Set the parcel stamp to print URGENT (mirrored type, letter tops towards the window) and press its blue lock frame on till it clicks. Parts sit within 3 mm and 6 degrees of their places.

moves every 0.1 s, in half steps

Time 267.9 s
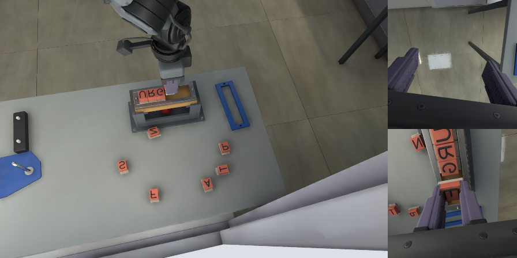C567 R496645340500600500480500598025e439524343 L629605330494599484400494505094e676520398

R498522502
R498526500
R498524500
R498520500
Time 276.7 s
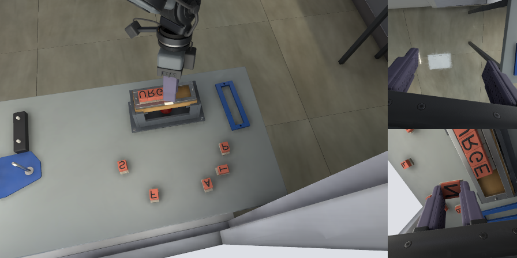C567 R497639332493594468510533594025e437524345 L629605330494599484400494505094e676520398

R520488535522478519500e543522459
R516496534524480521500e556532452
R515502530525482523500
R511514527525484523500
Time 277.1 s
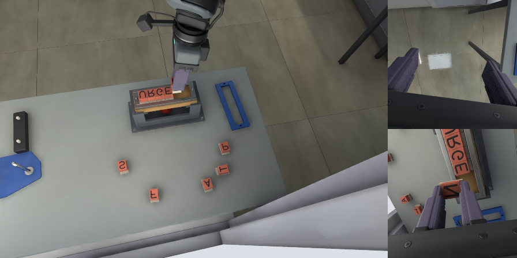C567 R500639339482597483491516598025e448531337 L629605330494599484400494505094e676520398

R508524521523484523500
R502526514520486520500
R499522508516490516500
R498512504509494509500
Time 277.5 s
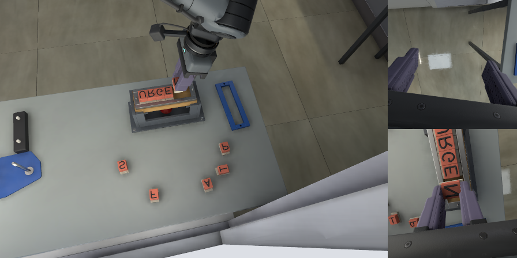C567 R501644341470595494481501598025e460538331 L629605330494599484400494505094e676520398

R500504500504498502500
hold
R500500500
R500502500
R500512502
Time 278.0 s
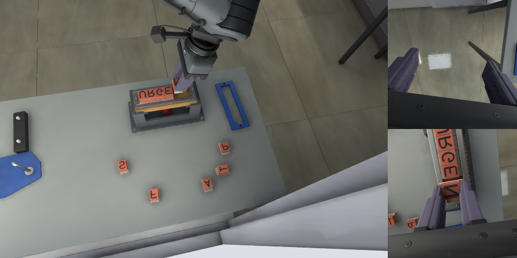C567 R501644341470595494480500598025e461539331 L629605330494599484400494505094e676520398

R500524500
R498526500
R498524500
R498520500
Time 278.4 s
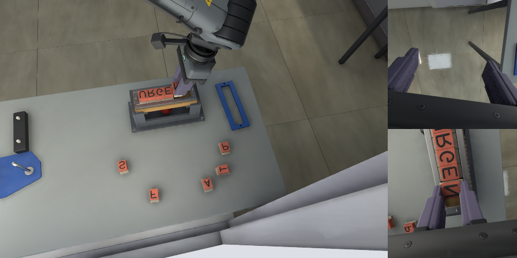C567 R500649341470595494481500598025e462541332 L629605330494599484400494505094e676520398

R500518500
R500516500
R498512500
R498506500
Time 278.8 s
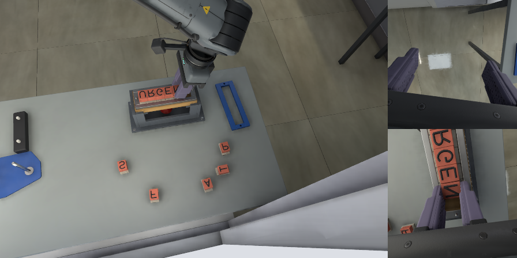C567 R500653341470595494481500598025e462543332 L629605330494599484400494505094e676520398

hold
R500502500
hold
R500502500500500500515
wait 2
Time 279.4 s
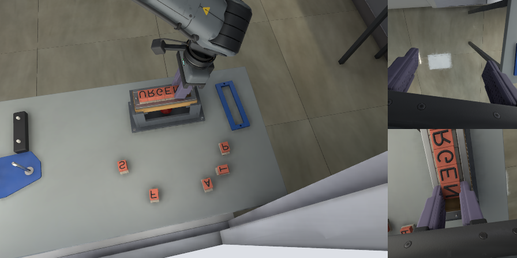C567 R500653341470595494481500598029e462543332 L629605330494599484400494505094e676520398

hold
R500498498500500500504
R504480498
R511464493500498500500
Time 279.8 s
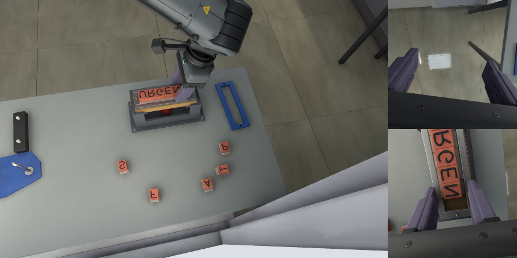C567 R500651341470595494481500598044e462542332 L629605330494599484400494505094e676520398

R517470480498484500500
R520486468498472502500
R525496463500466504500
R527498459500464504500
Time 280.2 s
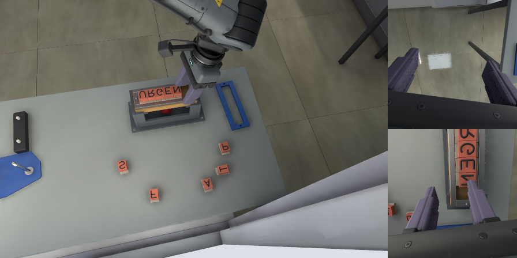C567 R504647336470595489467500594044e465541330 L629605330494599484400494505094e676520398

R525500459498464502500e522494486
R525502459498464502500
R525502459498464502500
R525502459498464502500
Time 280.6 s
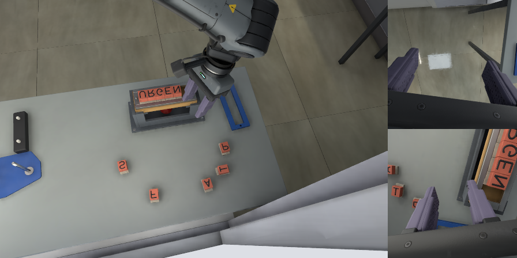C567 R510647327473594480442500582044e469540327 L629605330494599484400494505094e676520398

R525504461498464502500
R527504459498464502500
R527506459498464502500
R525508461498466502500
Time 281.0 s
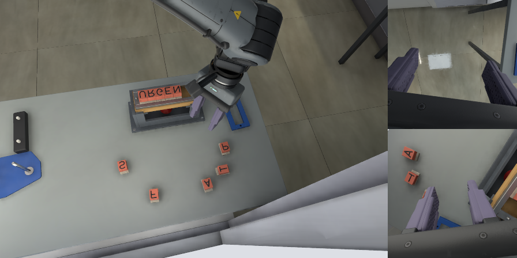C567 R516648317478593471420500560044e471539325 L629605330494599484400494505094e676520398

R525508461496466502500
R527510461496464502500
R527514463498464500500
R526516465498464500500e509488491
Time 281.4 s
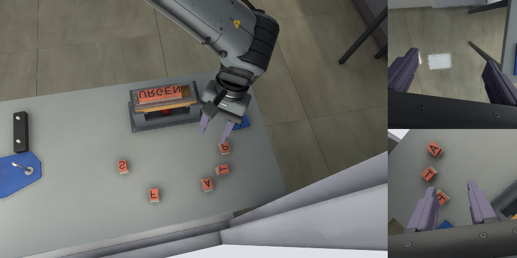C567 R522651309486592464407500537044e473537324 L629605330494599484400494505094e676520398

R524518465498464500500e513488490
R524522467498464500500
R520528470496464500500
R519532476496464500500
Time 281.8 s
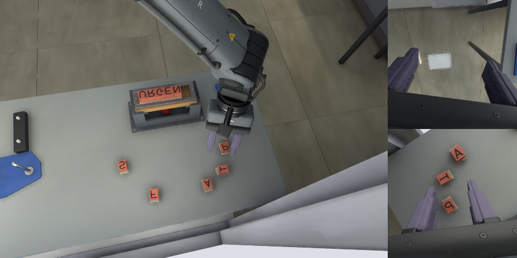C567 R527656301496592460400500510044e476536322 L629605330494599484400494505094e676520398

R516536482498464500500
R514538486498466500500e508512503
R509532491496470498500e499518508
R504526498498478498500e497514508
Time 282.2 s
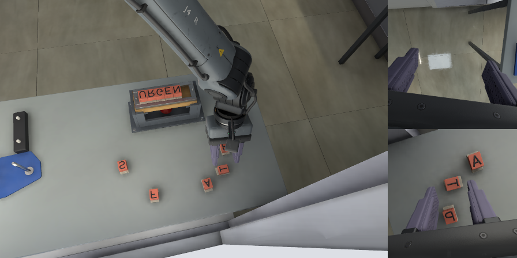C567 R530664298507591459401500485044e478539323 L629605330494599484400494505094e676520398

R500514500498488500500
hold
hold
hold
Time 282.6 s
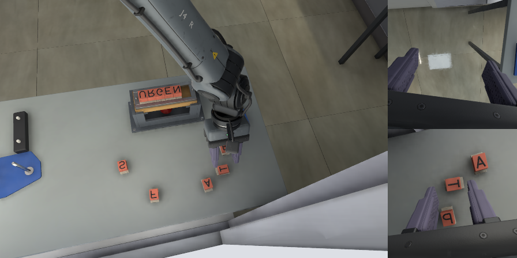C567 R531666298509590458402500479044e478539323 L629605330494599484400494505094e676520398

R501516492
R504530486
R506536485
R504536484
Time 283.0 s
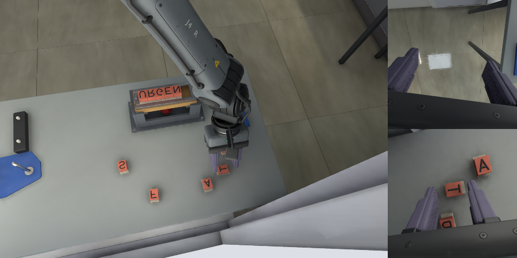C567 R531670296509590458402500479044e481543324 L629605330494599484400494505094e676520398

R501530488
R501520492
R501510494
hold
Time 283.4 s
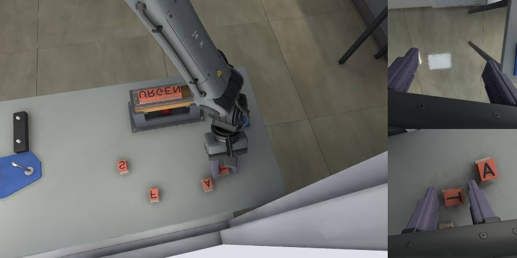C567 R532676293509590458402500479044e485547325 L629605330494599484400494505094e676520398

hold
R500500502502500500460
R500500500502500500460
R500500498500500500460
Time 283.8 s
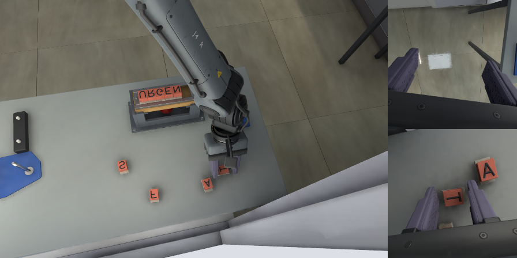C567 R531676293509591459402500479044e485547325 L629605330494599484400494505094e676520398

R500500500
R500500502500500500466
hold
R500496500
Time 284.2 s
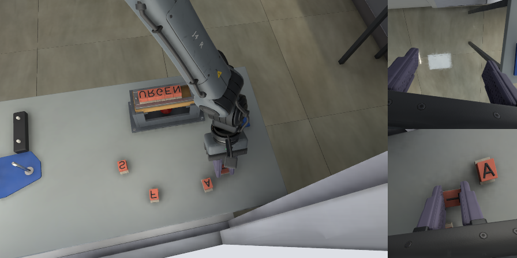C567 R531676293509591459402500479025e485547325 L629605330494599484400494505094e676520398

R499480508500498500500
R496462514500492500500e464474496
R492456519500480500500e450470498
R491458523500468500500e441470505
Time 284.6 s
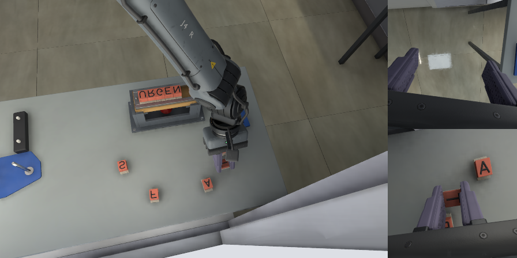C567 R531669296512591460404500472025e478542324 L629605330493599484400494505094e676520398

R488462531500462500500e438472511
R484468536500462498500e440474515
R481472540500462498500e444478517
R481472540500462500500e448476518
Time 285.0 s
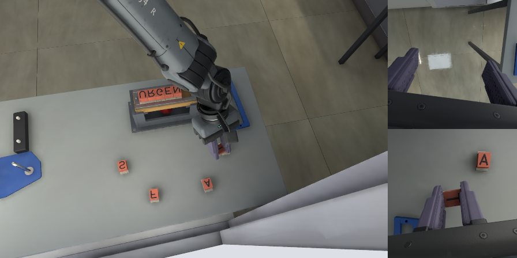C567 R527661304523591465416500446025e465536327 L629605330493599484400494505094e676520398

R481472540500462500500e447478522
R479474540500462500500e449478524
R479476542500462500500e453476523
R481474542500462498500e455480527
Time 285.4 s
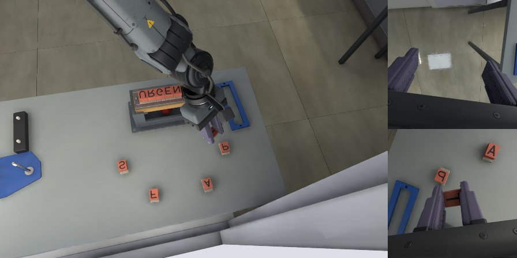C567 R523655313532591472435500424025e454531332 L629605330493599484400494505094e676520398

R479474542500462498500
R477474544500462500500
R479474544500462500500
R479476544500462500500
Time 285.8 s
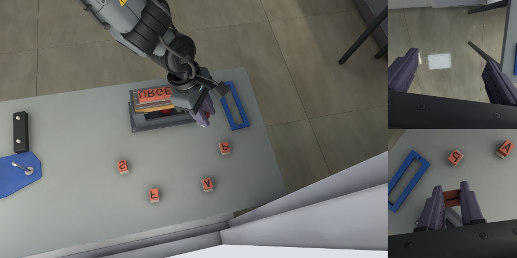C567 R518650322539590483460500409025e445525337 L629605330493599484400494505094e676520398

R477476544500462500500e464480530
R477476544502462500500
R474478545502462500500
R477478544500462500500
